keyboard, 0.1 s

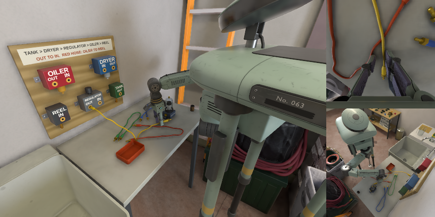R -26 554 827, 11 99 5, -46 0 89, 26. Base. Camera 577, -1 49 87, 100 1 0

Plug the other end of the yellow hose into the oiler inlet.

> d3 w3
